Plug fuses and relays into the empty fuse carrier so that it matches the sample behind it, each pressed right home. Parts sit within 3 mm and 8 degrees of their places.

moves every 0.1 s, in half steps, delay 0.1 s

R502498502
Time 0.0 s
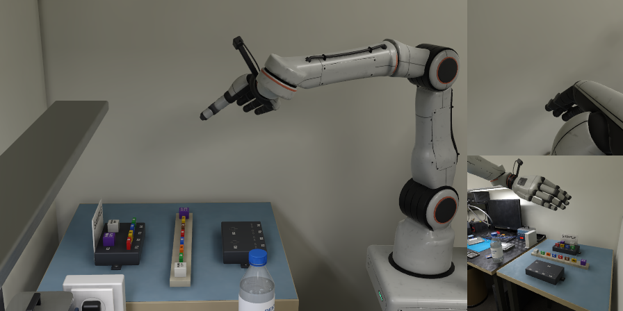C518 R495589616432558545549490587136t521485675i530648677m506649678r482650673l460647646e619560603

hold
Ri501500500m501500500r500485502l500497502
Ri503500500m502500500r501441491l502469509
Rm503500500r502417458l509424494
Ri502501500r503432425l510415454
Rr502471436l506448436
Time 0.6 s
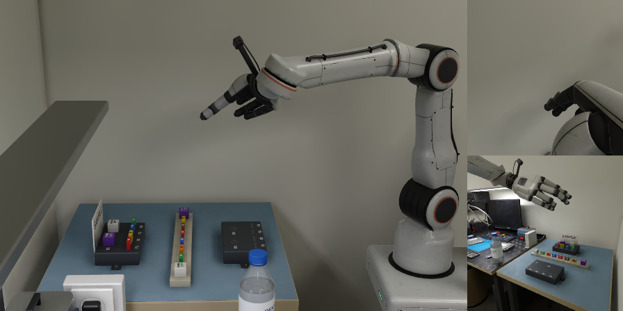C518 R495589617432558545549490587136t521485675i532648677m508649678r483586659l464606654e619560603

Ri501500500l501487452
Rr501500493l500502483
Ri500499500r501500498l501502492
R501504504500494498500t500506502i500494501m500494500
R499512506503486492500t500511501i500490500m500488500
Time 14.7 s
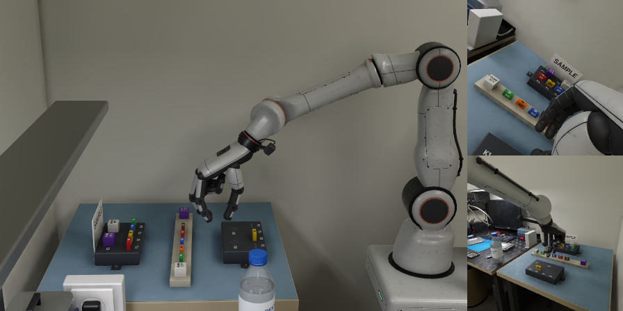C518 R492659606501600499400501493028t522542677i534591678m509591677r486557593l470555584e620560608

R413510514
R438524510
R465524505
R488512502501502504500
hold
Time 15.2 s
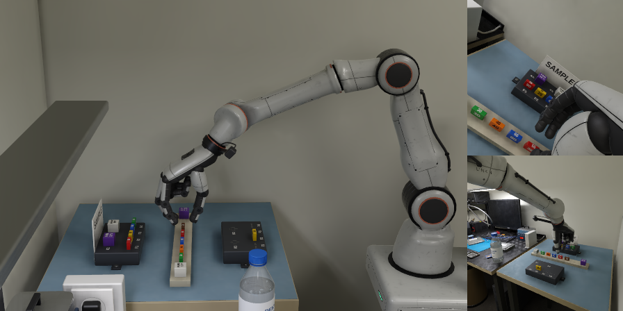C518 R469664610502600499400501494028t522542677i534591678m509591677r486557593l470555584e599565610

hold
hold
R500520502500500502500t500505500i500494500m500496500
R502542502
R504548503t499505500i500494500m500496500
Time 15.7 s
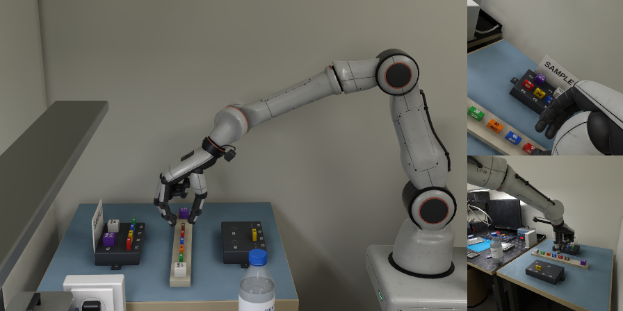C518 R468665610500600500400500495026t522543677i534590678m509590678r486557593l470555584e599565610

R502534502500500502500t499504500i500494500m500496500
R502518500t500504500i500494500m500496501
R502508500t500504500i500494500m500496501
Rt500504500i500494500m500495500
Rt500504500i500494500m500494500
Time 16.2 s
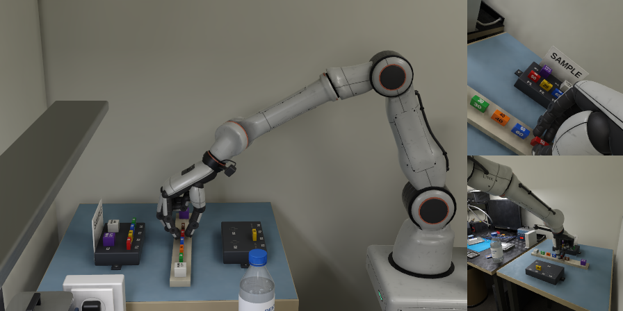C518 R468674610499600500400499495010t521550677i534579678m509584678r486557593l470555584e596566610

Rt500499500i500498500m500494500
Rt500502499i499496499m500499499
Rt501510497i498494498m500498498r500500499l500501499
Rt501518495i498492497m500496497r500500496l501500496
R504494501t502521493i497489495m500493496l501501496
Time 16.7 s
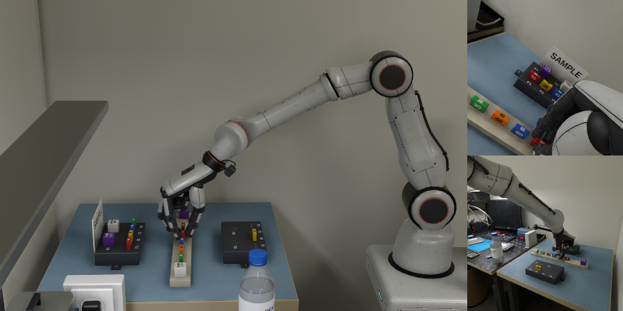C518 R468674610499600500400499495006t521551677i534576679m509579678r486557593l470555584e596566610

R504474501t502519494m499492496r500500496l501501496
R506450499i497488496r499500496l501501496
R522430489r499500496
R541424477r500501496l500500497
R565444465500502500500r500501496l500500497
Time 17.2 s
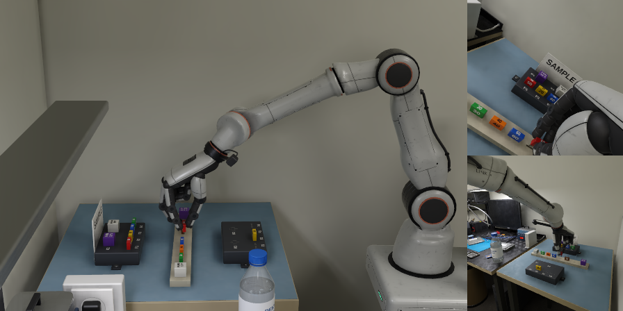C518 R470665609499600500400499495004t521553677i534576679m508579677r486557586l470557578e601564609

R583474457500504498500
R591492454r499501497l500501497
R595498455498502498500
R599500459498502498500r500502498l500501498
R599502467500502498500
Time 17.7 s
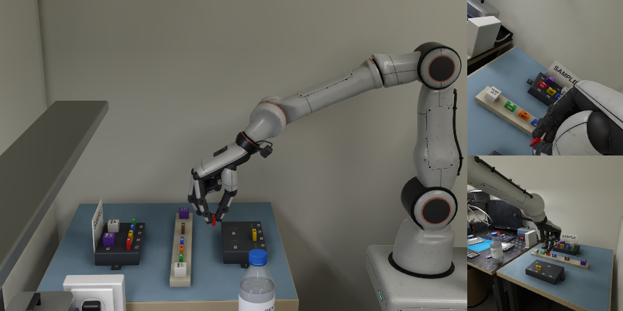C518 R492657597498600500400498497004t521553677i534576679m508579677r486558581l469558573e625560607

R598510479r500502499l500502499
R590520490499502496500
R559532496
R527538498
R508528499
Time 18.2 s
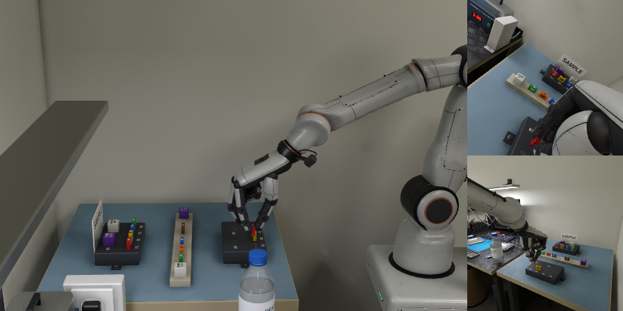C518 R514660592497600500400497500004t521553677i534576679m508579677r486561580l469560572e647562609

hold
hold
hold
R502504502500506500500
R502508502500510500500
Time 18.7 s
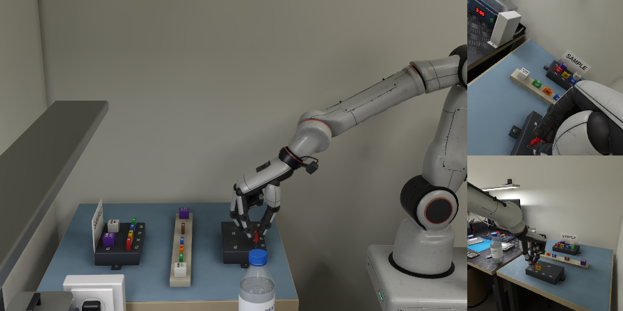C518 R516664592499600499400499499004t521553677i534576679m508579677r486561580l469560572e646561609

R502512500
R500514500500502500500
R500510500
hold
hold
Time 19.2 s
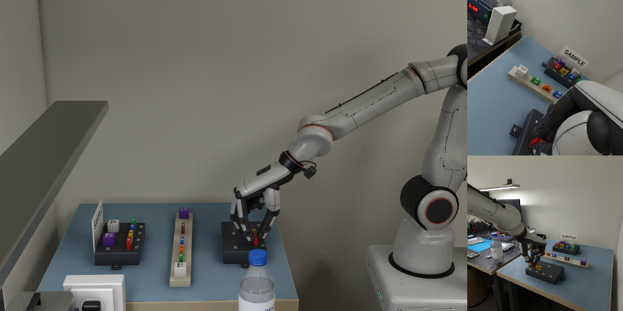C518 R516667592499600499400499504004t521553677i534576679m508579677r486561580l469560572e645561609

hold
R502516502t503528490i496484494m500488495l501499501
R502526502t504534486i496481492m499485493
R502534502
R504538503t504534486
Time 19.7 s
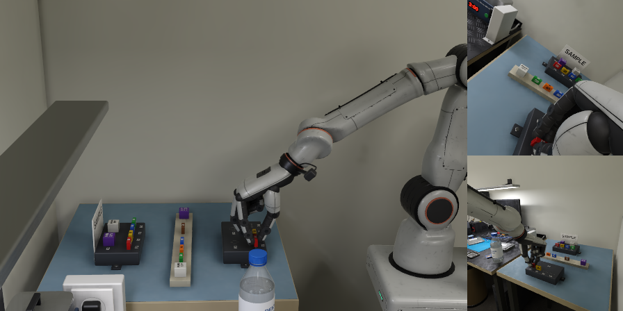C518 R516668592499600499400499504003t521553676i534576679m509579677r486561580l469559573e644561609

R504536501m499485492r499501499
R504532501
R504516501
R502500502
R502498500
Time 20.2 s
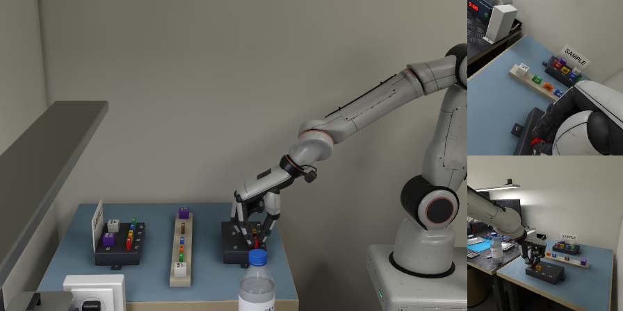C518 R516669592498600499400498504002t521552676i535574678m508578677r485561580l469559573e643561609

R502498500
hold
hold
R502496500
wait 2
R502494500t502518494i497491496m500492496
Rt501500500i500499500m500499500
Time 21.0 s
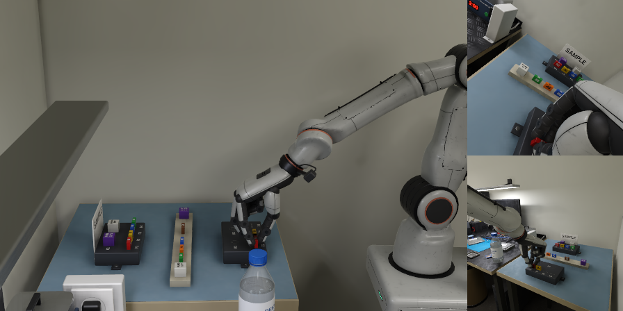C518 R516669592499600499400499504003t521552677i535575679m508578677r485561580l469559573e644561609

Rt500499500i500501500m500501500
R500496500t500499500i500501500m500501500
Rt500499499i500501499m500502499
Rt500498499i500502499m500502499
Rt500492500i500513500m500508500r500497504l500499502
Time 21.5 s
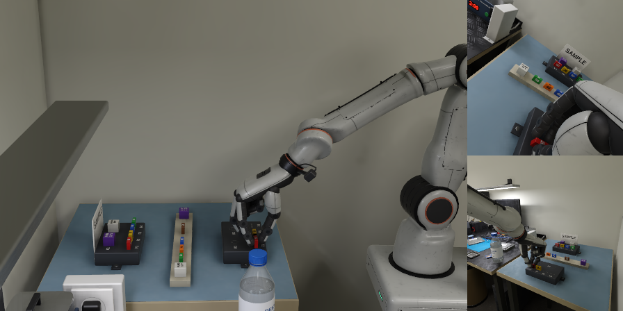C518 R516668592499600500400499504008t521550676i535578679m508581677r485561580l469559573e644561609

Rt500490500i499516499m500511500r501496505l501497508
Rt501494501i499511500m500508501r500497509l500499506
Rt501498500i499503500r500499507l501499503
Rr500500506l501500502
Rr500500503l501500502
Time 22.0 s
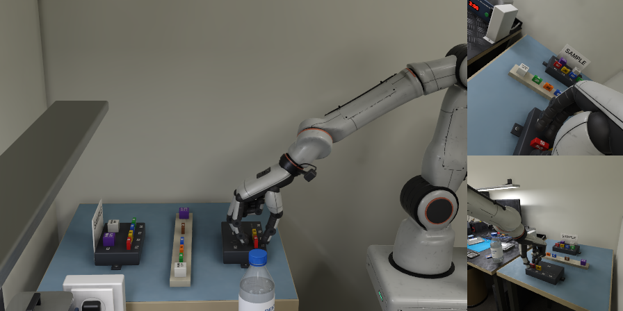C518 R516668592499600500400499504029t521541677i534592678m508592678r486557590l469557579e644561609

Rr500500503l500500502
Rl500500502
Rr500500502l500500502
Rl501500502
R502488502
R502470502l501499501
R481458503
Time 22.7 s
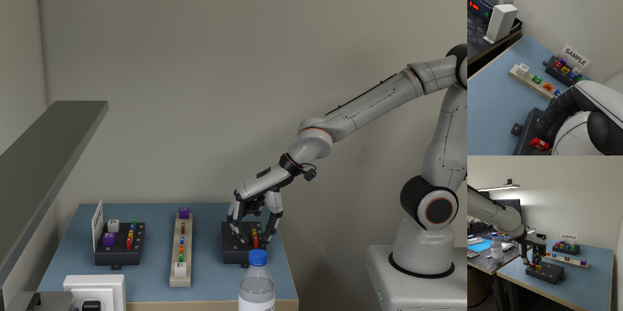C518 R516668592499600500400499504029t522541676i534591678m508592678r486557594l470556584e644561609

R451460507500498500500
R422470511500496500500
R405486513500494500500
R399496514500494500500
R397498516500494502500
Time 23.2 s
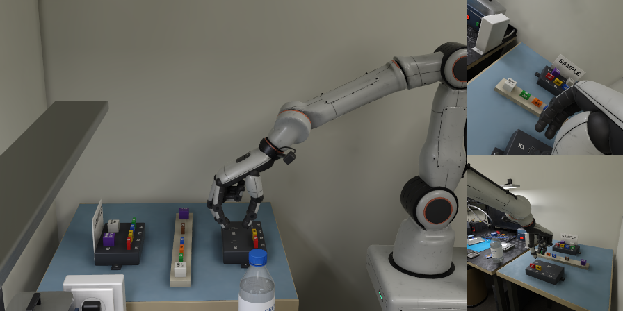C518 R501659594499600500400499501029t522541676i534591678m508591678r486557594l470556584e632560607

R397500516500494502500
R401504517500494502500
R414512512499496504500
R438524510499498504500
R465524507501498504500
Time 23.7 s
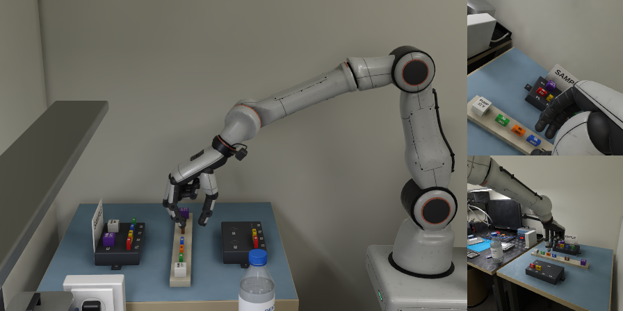C518 R474660598501600499400501495029t522541676i534591678m508591678r486557594l470556584e605563607

R488512502
R500502500499500504500
hold
hold
R502520500t500505500i500495500m500495500
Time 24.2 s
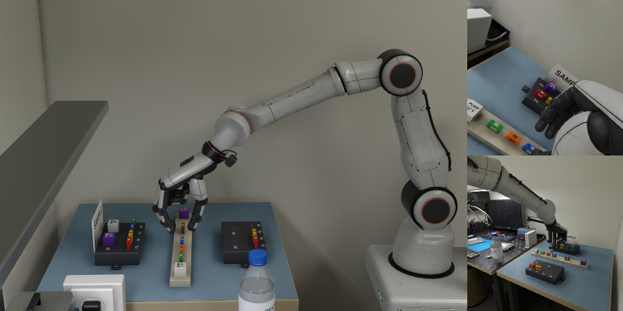C518 R469664599499600499400499494029t522541676i534591678m508592678r486557594l470556584e600564607

R502542500
R502546500i500494500m500494500
R502534502t500504500i500494500m500494500
R502520502t500504500i500494500m500494500
R502508500t500504500i499494500m500494500
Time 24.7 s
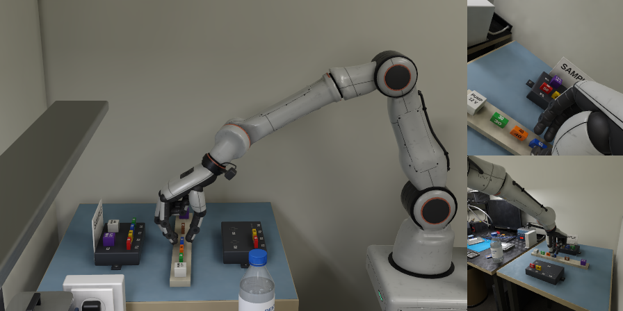C518 R469673599499600499400499494016t522547676i534584678m508584678r486557594l470556584e597566607

Rt499504500i499494500m500494500
Rt499504500i500494500m500494500
Rt500501500i500498499m500499499
Rt501507497i499497498m500497497r500500498l500500499
Rt502515495i498494497m500494496r500500496l501500496
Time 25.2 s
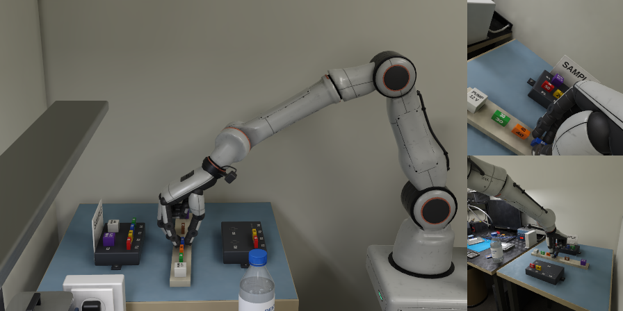C518 R469674599499600499400499494006t521550677i534577679m509577679r486557594l470556584e597566607

Rt502519494i498492497m500492496r500500496
R502494502t502517495r500500496l501501496
R502474502i498491497r500500496l501501496
R506450503r500500496
R519430507r500501496l500501497
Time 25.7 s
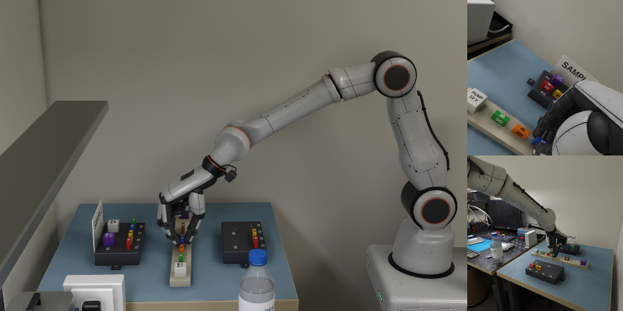C518 R469674599499600499400499495004t522552676i533577678m509577677r486557589l470556579e597565607

R539426513r500501496l500501497
R563446525
R582472534r499501496l500501497
R594492537500502498500
R598498536
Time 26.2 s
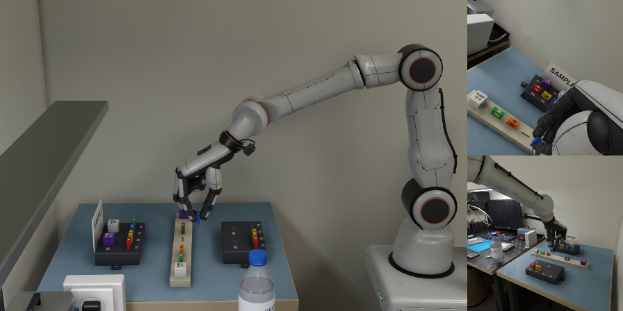C518 R481657604498600499400498495004t522552676i533577678m509577677r486558582l470558574e614561608

R597502530r500502499l500501499
R597504526
R594512519
R585520514r499502499
R555532508
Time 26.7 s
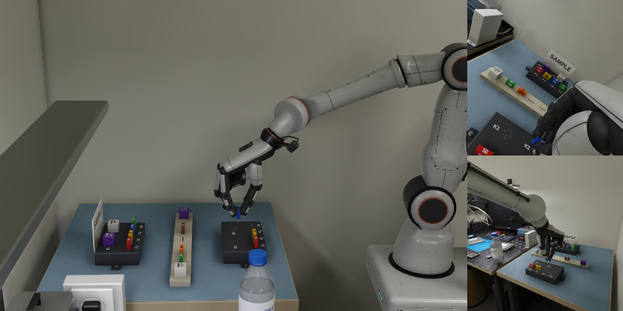C518 R508658611498600499400498496004t522552676i533577678m509577677r486559580l469559572e640560606

R524540505
R506530503
hold
hold
hold
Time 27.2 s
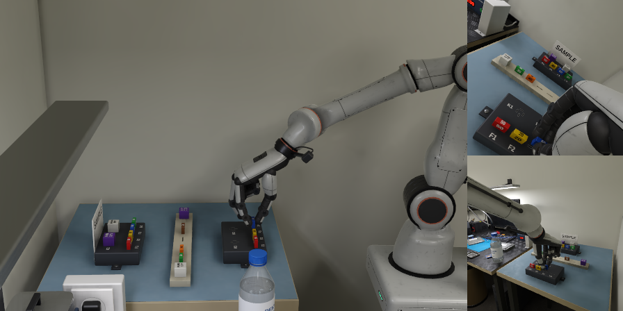C518 R515665612499600499400499495004t522552676i533577678m509577677r485561579l469560572e644561605

R502502500
R502506500
R500512500
R500514502
R502510502
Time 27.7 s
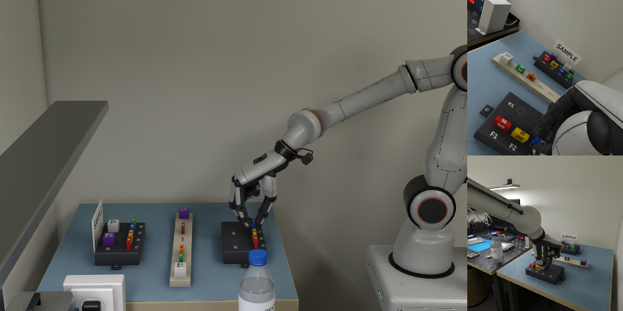C518 R515666612499600500400499495004t522552676i533577678m509577677r485561579l469560572e643561605

R502506500
hold
hold
R502516502t502520493i498490496m499490496
R502530502t504531487i497485493m498485493l501500501
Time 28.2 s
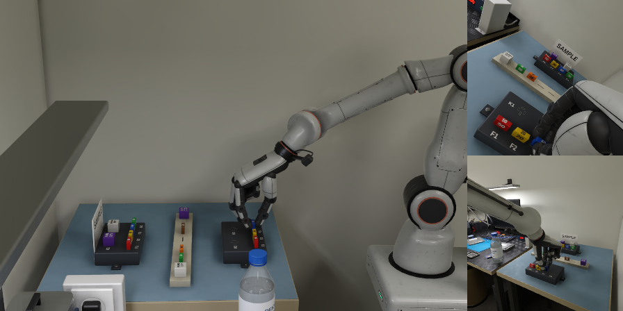C518 R515667612499600499400499495004t522552676i533577678m509577677r485561579l469560572e643561605

R502536500t504532486i497484493
R506540501m499485492
R504538501
R504528501
R504512501
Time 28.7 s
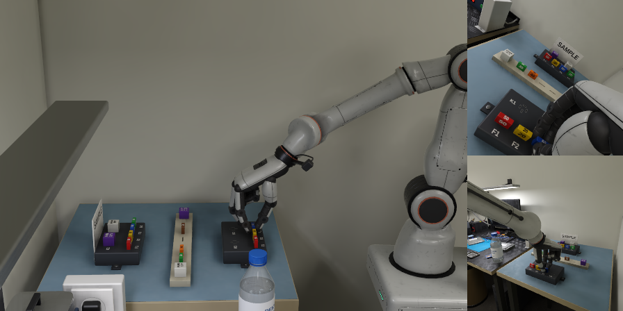C518 R515670612498600499400498495002t522552675i534576677m510576677r485561580l469560573e641560605

R502498500
R502494500
hold
hold
Rt502524491i497488495m498488494
Rt501508498i499496499m499496499
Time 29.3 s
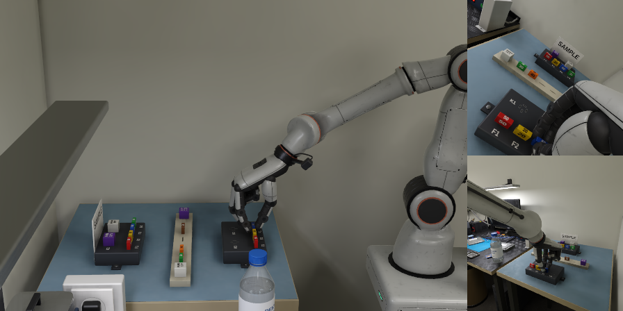C518 R515669612499600499400499495003t522552675i534576677m510577677r485561580l469560573e641561605

Rt500499500i500501500m500501500l500500501
Rt500499500i500501500l500500501
Rt500499499i500502499m501502499l501500500
Rt500498499i500502499m500502499l501500500
Rt500495500i500507500m500507500r500499502l501499501
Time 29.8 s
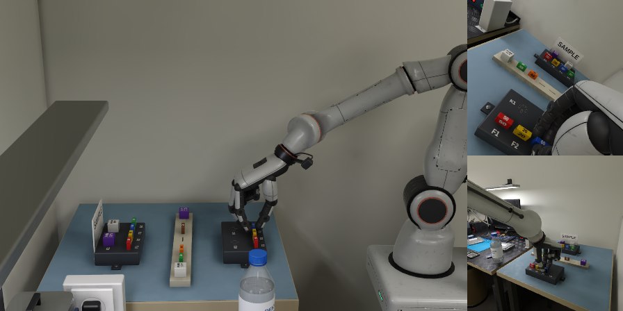C518 R515669612499600499400499495008t522550675i535579677m510579677r485561580l469560573e642561605

Rt500490501i500512501m500512501r500500505l500499502
Rt500493501i499510501m499510501r500498505l500498504
Rt500497501r501496506l501497508
Rr501497506l501499505
Rr500498505l500501504
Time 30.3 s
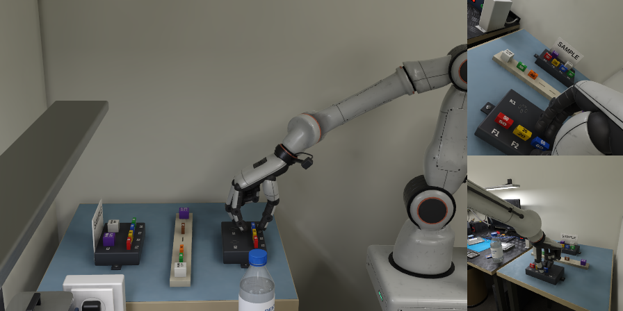C518 R515669612499600499400499495029t522541676i534591678m509591678r486558586l469557578e642561605

Rl501500502
Rr500500503l500500502
R500496500l501499502
R500480500r500501502
R496462497r500501502
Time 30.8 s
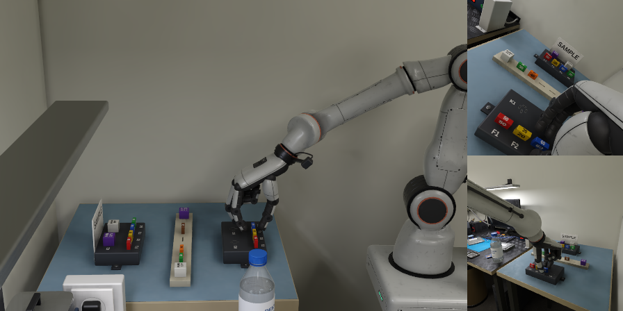C518 R515668612499600499400499495028t522541677i534591678m509592678r486556592l469556583e642561605

R476456481l501499501
R453460463
R434476449
R425490441
R422498437
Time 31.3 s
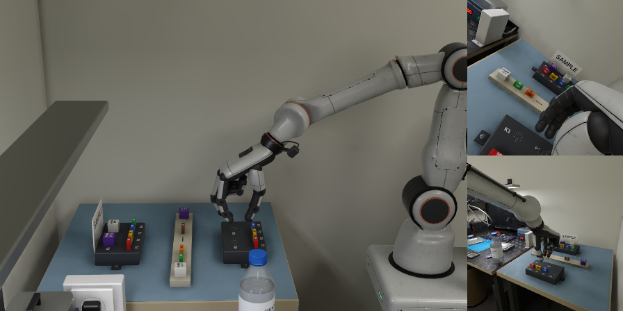C518 R506659605500600500400500496028t522541677i534591678m509592678r486557594l470555585e637560607

R422498437
R420498436
R422498439
R422502439
R427506442
